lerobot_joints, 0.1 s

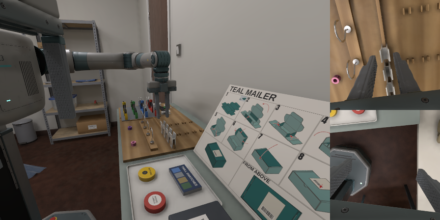R joints -17 128 20 121 122 -71 38, 456 -393 277, 0 0 -100, 0 -100 0, 128. L joints 89 30 -90 95 -91 90 -11, 635 132 108, 0 0 -100, 97 24 0, 33. Torso joints 709. Base. Camera 612 -589 352, 5 96 -29, 100 -6 -3
{"right_j1.pos": -16.6, "right_j2.pos": 128.2, "right_j3.pos": 19.6, "right_j4.pos": 120.6, "right_j5.pos": 122.0, "right_j6.pos": -71.4, "right_j7.pos": 37.6, "right_grip.pos": 100, "left_j1.pos": 89.2, "left_j2.pos": 29.6, "left_j3.pos": -89.5, "left_j4.pos": 94.6, "left_j5.pos": -91.0, "left_j6.pos": 90.2, "left_j7.pos": -11.2, "left_grip.pos": 26, "t1.pos": 708.7, "forward.pos": 0.0, "left.pos": 0.0, "turn_left.pos": 0.0}

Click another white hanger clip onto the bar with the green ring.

{"right_j1.pos": -16.6, "right_j2.pos": 128.3, "right_j3.pos": 19.6, "right_j4.pos": 120.6, "right_j5.pos": 122.0, "right_j6.pos": -71.4, "right_j7.pos": 37.6, "right_grip.pos": 100, "left_j1.pos": 88.4, "left_j2.pos": 29.6, "left_j3.pos": -89.9, "left_j4.pos": 94.5, "left_j5.pos": -91.8, "left_j6.pos": 89.4, "left_j7.pos": -11.3, "left_grip.pos": 26, "t1.pos": 708.6, "forward.pos": 0.0, "left.pos": -0.1, "turn_left.pos": 0.0}
